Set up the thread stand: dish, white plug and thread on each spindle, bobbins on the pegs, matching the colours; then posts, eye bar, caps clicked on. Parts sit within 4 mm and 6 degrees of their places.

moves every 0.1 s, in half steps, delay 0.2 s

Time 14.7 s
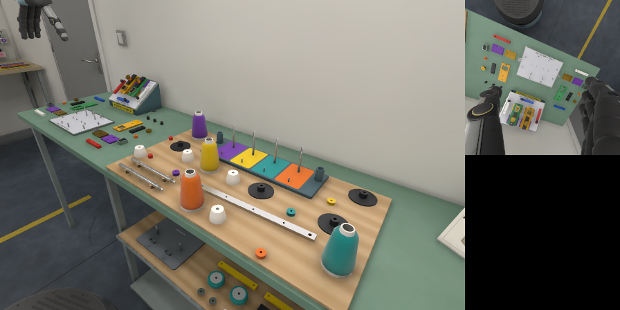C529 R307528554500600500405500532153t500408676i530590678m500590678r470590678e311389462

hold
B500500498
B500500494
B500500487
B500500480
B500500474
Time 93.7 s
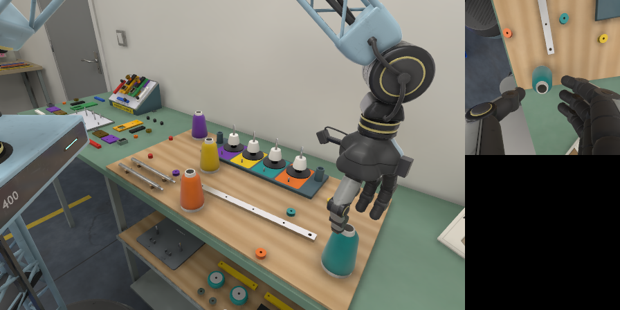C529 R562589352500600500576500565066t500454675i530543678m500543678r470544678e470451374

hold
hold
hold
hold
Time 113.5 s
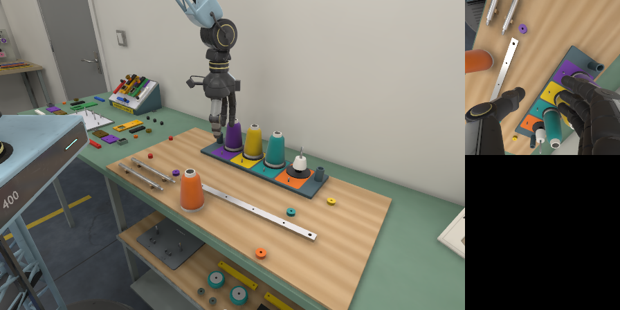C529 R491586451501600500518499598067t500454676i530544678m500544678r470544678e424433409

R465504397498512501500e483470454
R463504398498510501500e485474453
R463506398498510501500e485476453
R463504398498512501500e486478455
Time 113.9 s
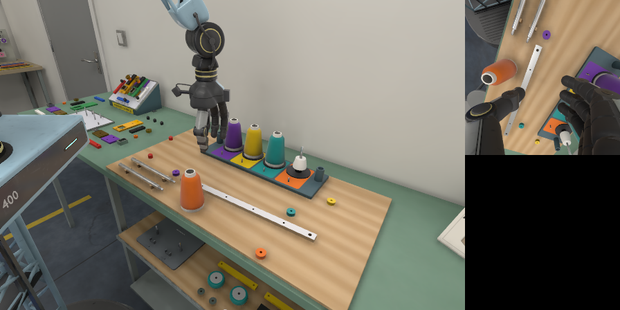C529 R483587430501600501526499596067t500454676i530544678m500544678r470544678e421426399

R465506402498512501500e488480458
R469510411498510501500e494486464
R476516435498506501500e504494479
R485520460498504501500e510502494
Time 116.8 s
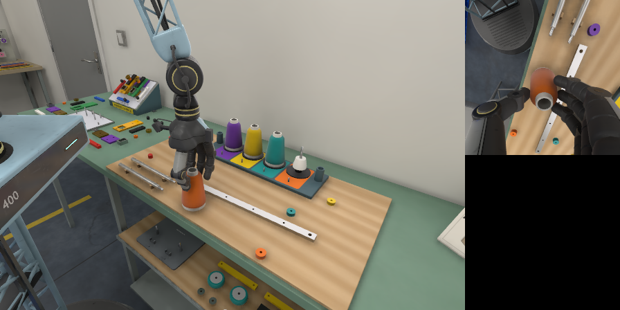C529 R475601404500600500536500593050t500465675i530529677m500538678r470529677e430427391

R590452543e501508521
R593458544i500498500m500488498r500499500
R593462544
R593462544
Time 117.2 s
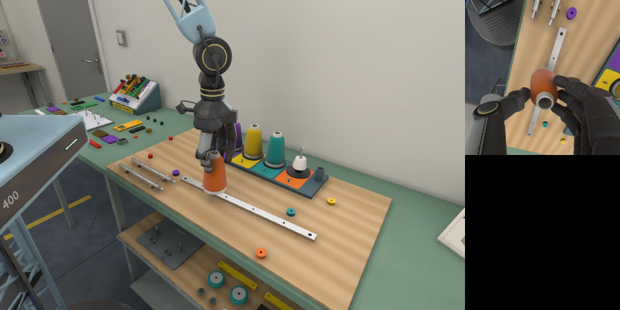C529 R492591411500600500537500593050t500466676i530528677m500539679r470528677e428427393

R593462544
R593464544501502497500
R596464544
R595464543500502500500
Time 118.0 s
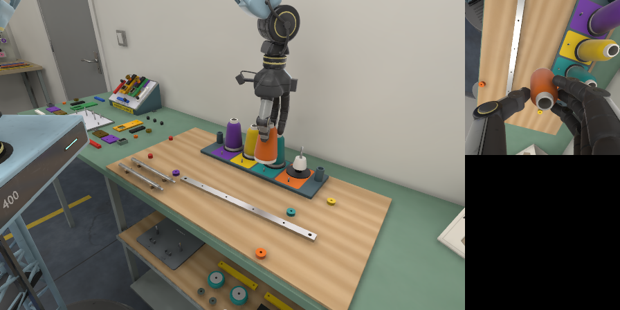C529 R530576429500600499538501592050t500466676i530527677m500539679r470528677e441437402

R595472543e550550521
R590480543502502499500e554558519
R576498535e551556518
R557522524
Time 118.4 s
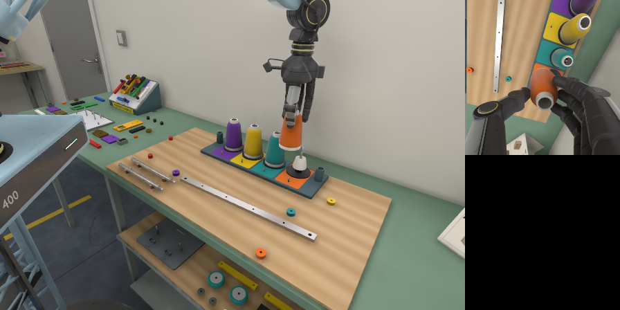C529 R550570439500600499539501592050t500466676i530527677m500539679r470528677e450447406

R529552513
R508580505
R500590500
R499584498t500508498m500487497r500499500
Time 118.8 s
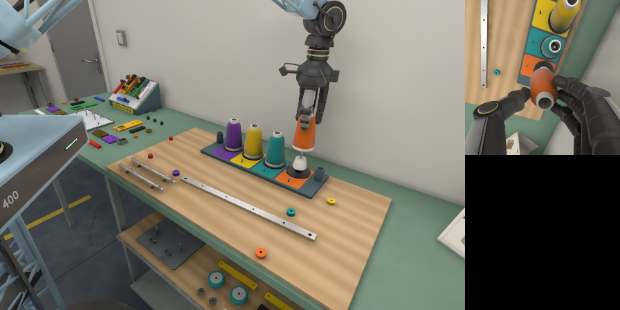C529 R560577443500600499539501592050t500466676i530527677m500539679r470528677e460458410

R499568498
R499554498t500506499m500490498
R497540499t500502500m500497500r500501500
R498530501t500499500m500501500e505516511
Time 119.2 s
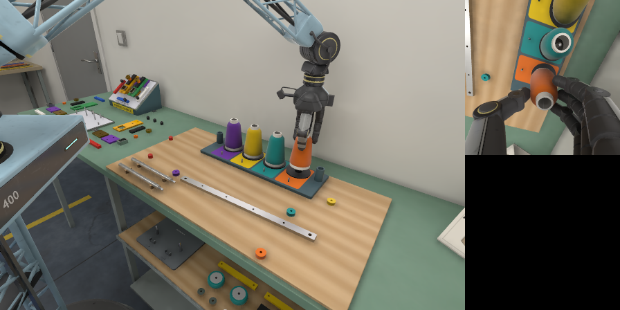C529 R560593443500600500539500592049t500466676i530527677m500538679r470527677e465465412

R498516501i500501500r500502500
R500506500t500499500i500502500m500501500r500502500
Rt500499500m500501500r500502500
Rt500497500i500504500m500503500r500504500
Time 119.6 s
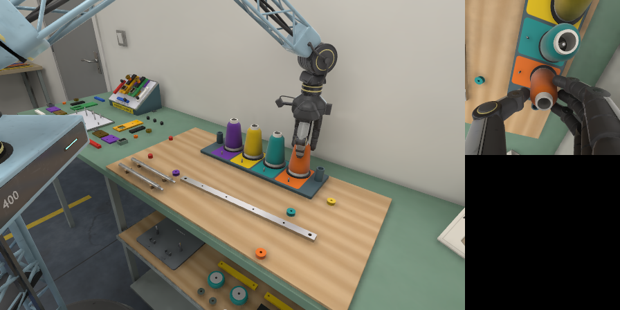C529 R560598443500600500539500592053t500464676i530527677m500540679r470528677e466468413

Rt500493499i500509500m500507499r500509500
Rt500492500i500512501r500511501
Rm500503500r500509501
Rt500497500m500499500
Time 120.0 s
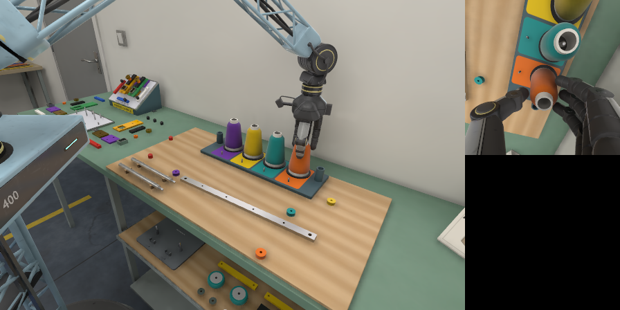C529 R560599443500600500539500592061t500460676i530534677m500544679r470535677e466468413

R500496500i500503500m500498500
R500482500m500497500
R500464500m500497500
R499450498
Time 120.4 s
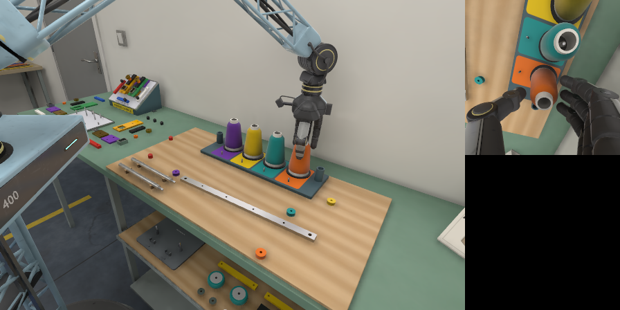C529 R560598443500600500539500592066t500456676i530541678m500545678r470541678e466468413

R499446498
R500454500
R500468500
R500484500
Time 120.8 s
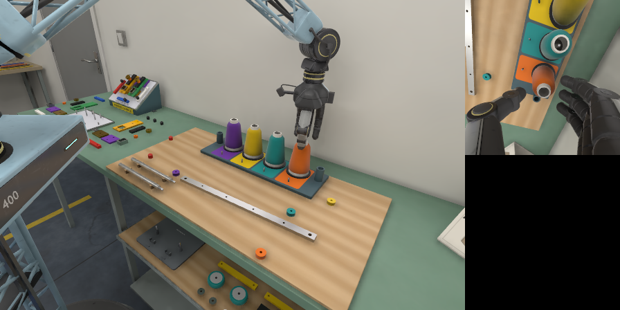C529 R560588443501600500539500592064t500456676i530542678m500543678r470541678e463464412

hold
hold
hold
Rt500498501i500504501m500502500r500505501
Rt500486504i500519502m500513503r500520502
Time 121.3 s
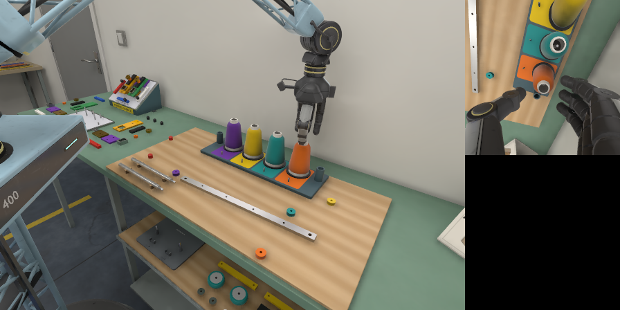C529 R560585443500600500539500592064t500456676i530542678m500543678r470541678e462462411

Rt500468504i500555496m500531503r500554496
Rt500459500i500560489m500539500r500560489
Ri500556478m500533496r500556478
Ri500528485m500519496r500529485
Rt500488496i500514490r500514490
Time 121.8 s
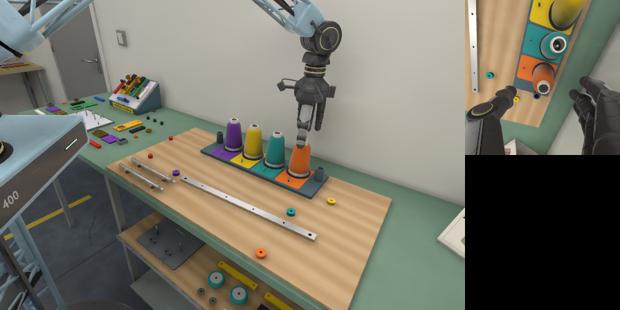C529 R560585443500600500539500592120t500429680i530591677m500572682r470590677e463462411

Rt500493497i500508493r500508494
Rt500496498i500506495r500506495
R495496489500494500500t500502499m500496500
R489488467500484500500t500506500m500493500
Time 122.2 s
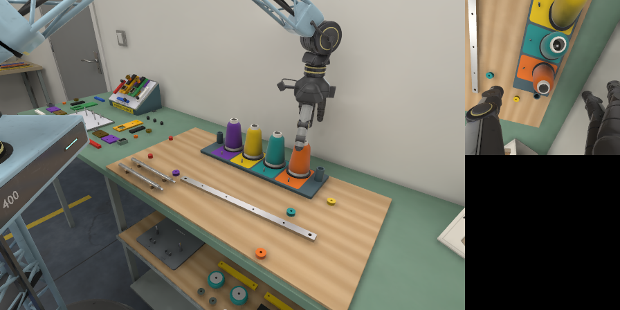C529 R560585443500600500539500592153t500409676i530621660m500590678r470621660e463462411

R481486439502470499500t500509500m500490500
R473490414502456499500t500510500m500490500
R469500400501450497500t500510500m500490500e487446437
R466504396501448497500t500508500m500490500e488450435
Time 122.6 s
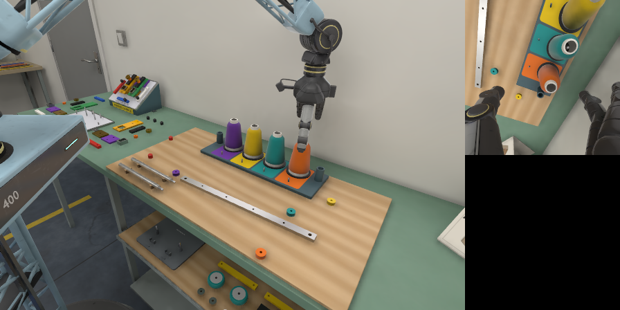C529 R558584437501600500529500596145t500414676i530625657m500582678r470625657e461457406

R466512396500448500500t500506500m500490500e496460432
R468524398500448500500t500506500m500489500e505470431
R473544406500452500500t500507500m500489500e513486438
R475564421500460500500t500508500m500489500e525502449
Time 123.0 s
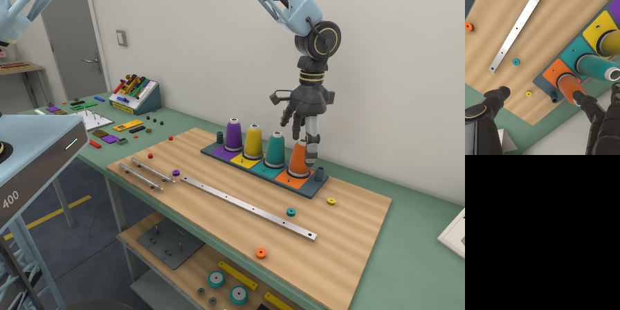C529 R551585416502600502492499600122t500425676i530625657m500569678r470625657e459447393

R480582437500468500500t500508500m500489500e535520462
R486594455500478500500t500508500m500489500e544534475
R490602469500486500500t500508499m500489497e548546487
R495600484500492500500t500509500m500489492e549550496
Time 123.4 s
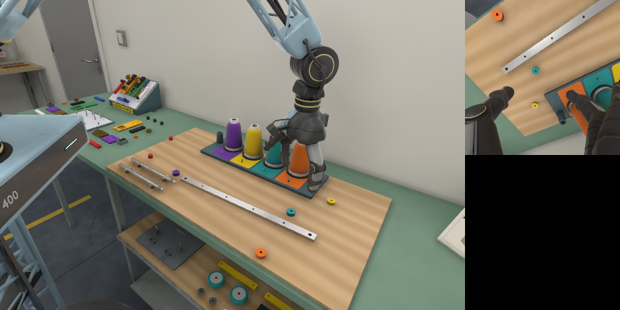C529 R546597400502600503463498593100t500433677i530625657m500556678r470625657e463447381

R496586490500496500500t500509499m500489487e542548503
R498562497t500510500m500490485e531538504
R499536498t500509500m500490490e518522503
R500516500t500510495m500491495e508510502
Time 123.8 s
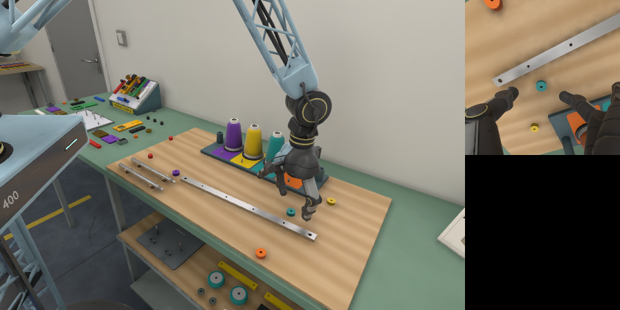C529 R544617395501600503456498590075t500442676i530625657m500540670r470625657e473457380

R500504500t500511490m500490499e501502502
Rt500511485m500494499e498500501
Rt500510486m500496500
Rt500510491
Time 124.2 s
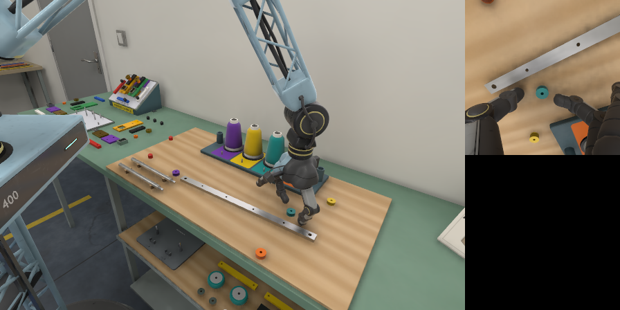C529 R544622395502600503456498590050t500455672i530625657m500528660r470625657e476460380

Rt500508496
Rt500506499
Rt500505501
Rt500504501
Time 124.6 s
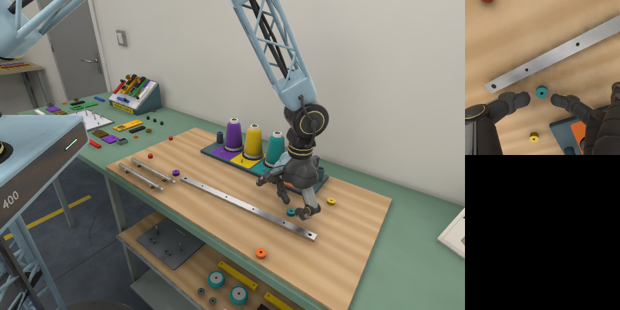C529 R544622395502600503456498590034t500468657i530625657m500524660r470625657e476460380

hold
Rt500502500
hold
hold
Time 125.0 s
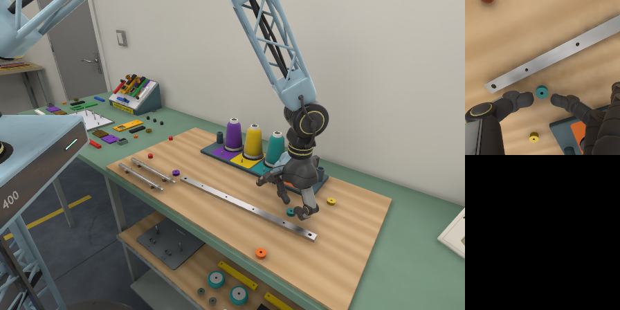C529 R544622395502600503456498590028t500473658i530625657m500524660r470625657e476460380

R498512501t500502500m500497500
R499524503501498502500t500501499i500499501m500498499r500499501
R501522502t500501499i500494505m500497499r500494505
R502508499t500502500i500501500m500497500r500501500
Rt500504500m500496500
Rm500496500
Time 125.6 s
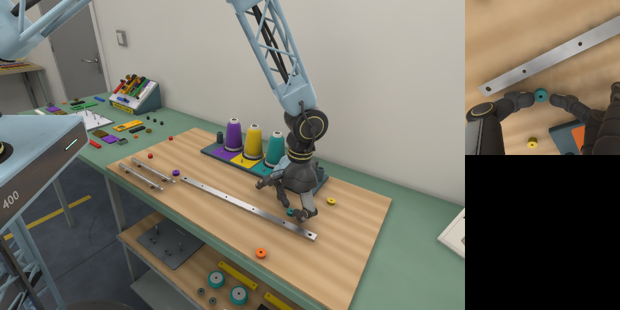C529 R544625395501600503455498589025t500474657i530623658m500522660r470623658e477462380

Rt500504500m500495500r500501499
Rt500504500m500496500
Rt500500499i500499501m500498499r500499501
Ri500494505m500498498r500494505
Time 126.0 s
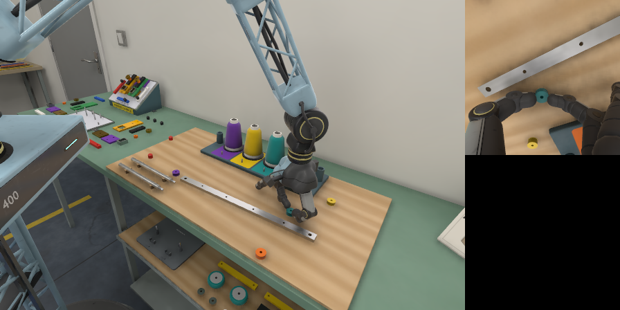C529 R544625395501600503455498589018t500478658i530625657m500518660r470625657e477462380

Ri500493506r500493506
Rt500502499i500492506m500497499r500492506
Rt500502500i500492506r500493505
Ri500493505r500494505
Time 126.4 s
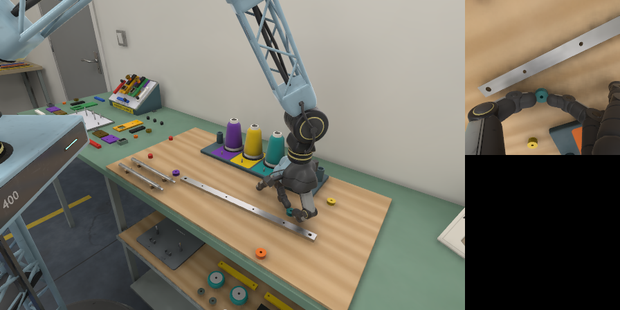C529 R544625395501600503455498589017t500477657i530620661m500517659r470620661e477462380

Rr500496503
R500498500r500497502
R499492503
R494478518500494500500
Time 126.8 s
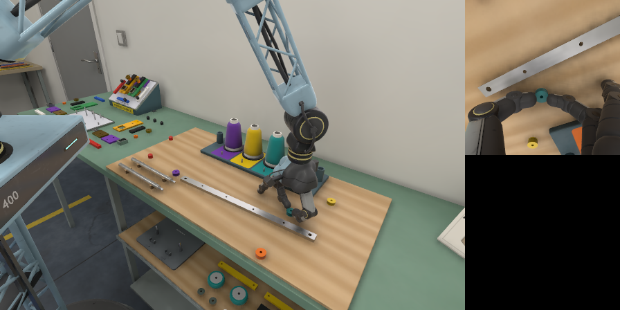C529 R544625395501600503455498589017t500478658i530612667m500517659r470613666e477462380

R486466539500488500500
R478464568500478500500
R473472590498472501500
R470480601498468501500e475492551
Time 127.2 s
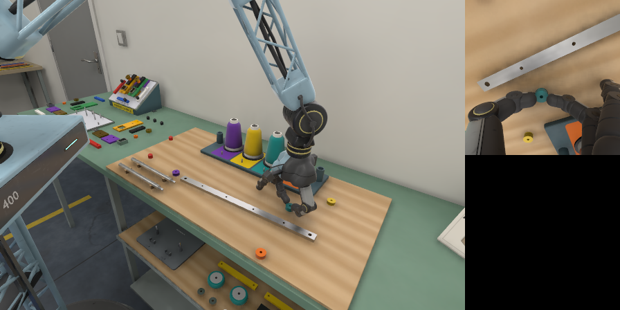C529 R543621399501600503451498587016t500478658i530611667m500517660r470611667e475459381

R470484603498468501500e476496552
R468484604500468500500e477498547
R469484602500468500500e480500543
R469486599500468500500e481504542
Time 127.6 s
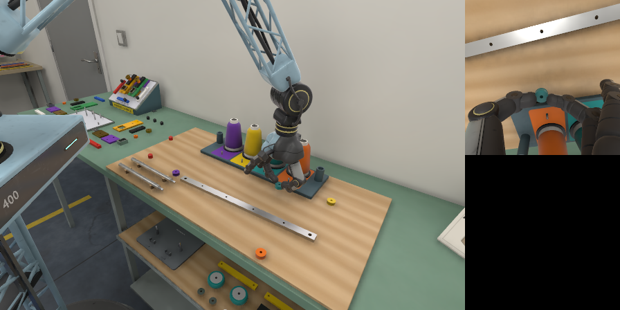C529 R537616418500600502434498575016t500478658i530611667m500517660r470611667e470457390

R473492590498472501500
R480504566501480502500
R486512542501486502500
R494510518
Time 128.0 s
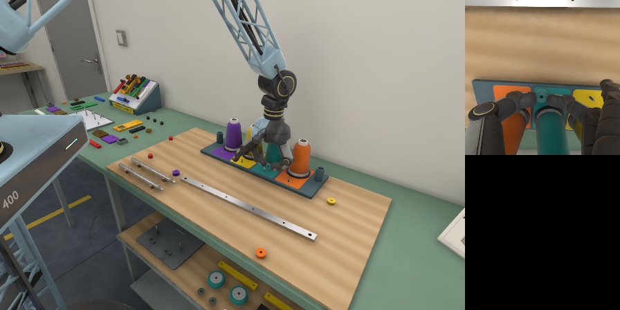C529 R531614438499600502419499559016t500478658i530611667m500517660r470611667e466458399

hold
hold
hold
R502508499499500498500
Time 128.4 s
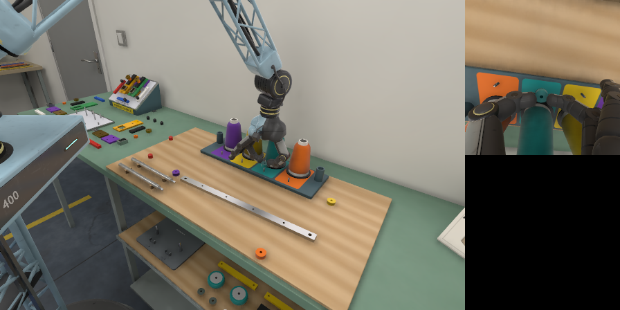C529 R530616444499600502415498553016t500478658i530611667m500517660r470611667e466460401

R500516500498500497500
R500520500498500497500
R500518500m500498499
R502516499t500501500m500499500
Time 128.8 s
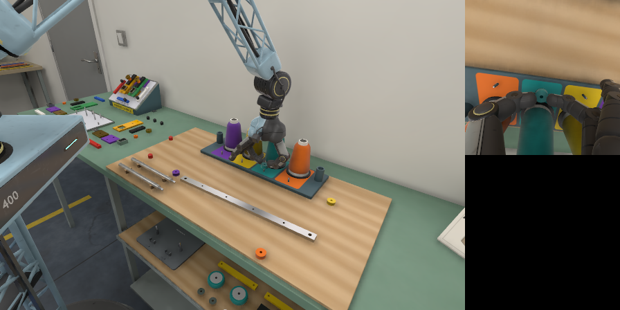C529 R530617444500600501415499553016t500478658i530611667m500517660r470611667e466460403

R500516500t500499500m500501500
R499510498
Rt500498500m500502500
Rt500496500i500506495m500506500r500507495
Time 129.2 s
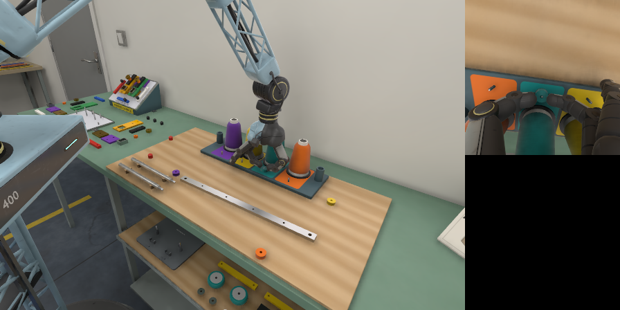C529 R530621444500600501416500554017t500478658i530611667m500517660r470611667e467462404

Ri500510493r500510493
Rt500498500i500510492r500510492
Ri500507495r500507494
Ri500503497
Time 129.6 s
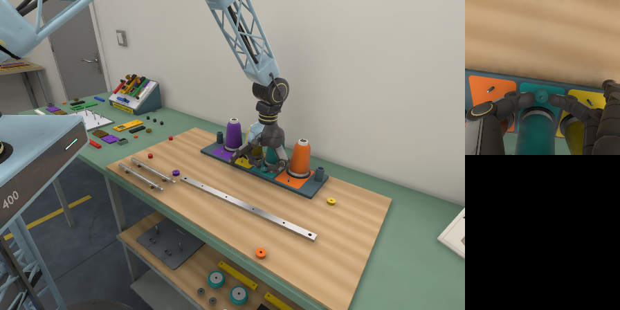C529 R530621444500600501416500553024t500474658i530617663m500522660r470617663e468463404

Ri500505496r500503498
R500498496
R498492478
R494486452500498500500i500501499
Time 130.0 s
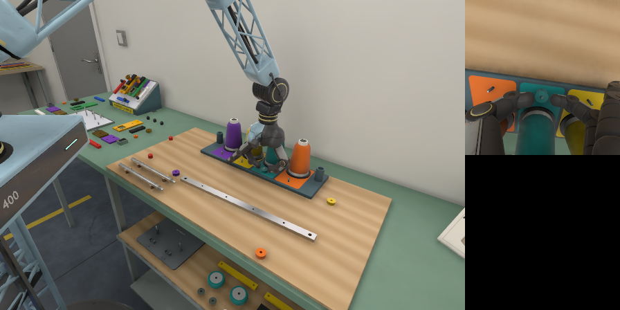C529 R530621444500600501416500553027t500474658i530622660m500523660r470624657e468463404

R490486424
R488490404e500466446
R488494392503500501500e503468440
R487496391
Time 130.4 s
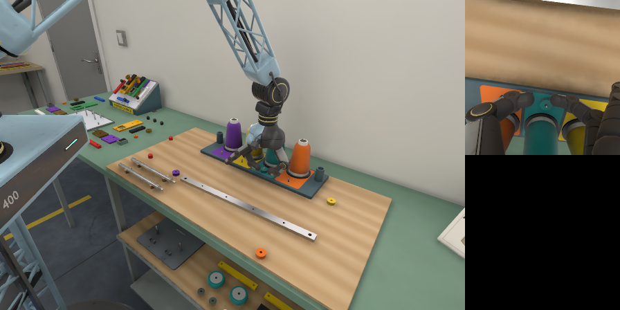C529 R529619436501600501415500553027t500474658i530625657m500523660r470625657e467459398

R487498391
R487500391500498500500
R487502391
R488500392
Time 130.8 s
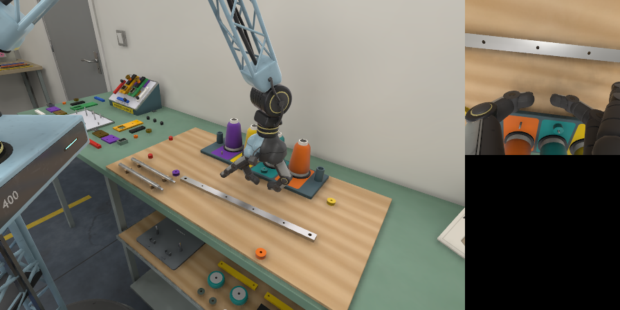C529 R526618413501600502415500553027t500474658i530625657m500523660r470625657e468452385

R488500392501500502500
R488502392e503488428
R487502391501500502500e502490431
R488502392e501490429
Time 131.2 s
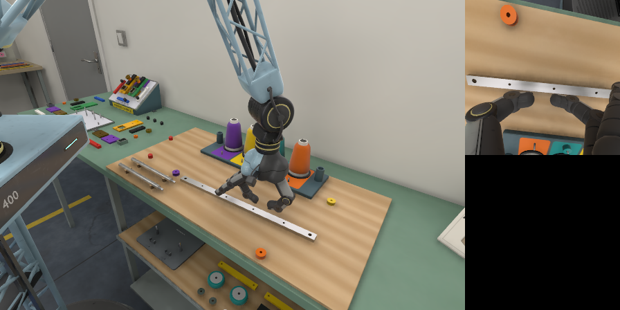C529 R523618391501600503414499552027t500474658i530625657m500523660r470625657e469449370

R488504397500498500500e503494428
R488510404e502500435
R492512430e506504452
R494514457501500502500e507508470
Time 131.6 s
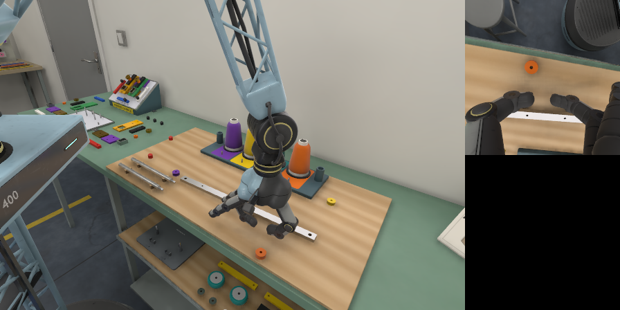C529 R520619369500600503414499551027t500474658i530625657m500523660r470625657e469447355

R497510480
R499504494500500500500
hold
hold
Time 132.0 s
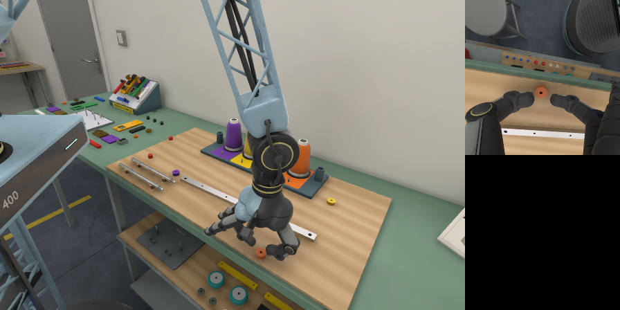C529 R519622359500600504414498551027t500474658i530625657m500523660r470625657e470448347

R501514502t500502500m500499500
R501526502498500501500i500499501
R501522502t500502499i500496504m500497499r500497503
Rt500502500i500500499m500498500r500500499
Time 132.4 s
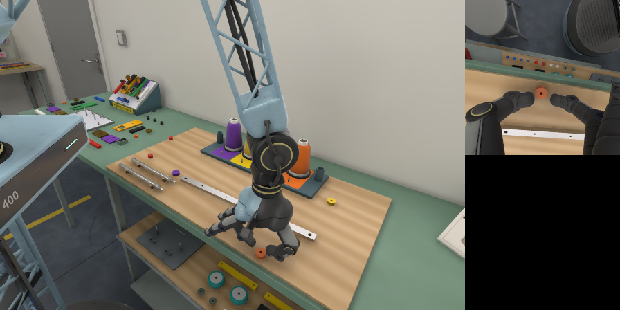C529 R519622359500600504414498551026t500474658i530625657m500523660r470625657e470449348

Rt500504500i500501499m500496500
Rm500496501
Rt500504500m500496500
Rt500499500m500499500r500505496
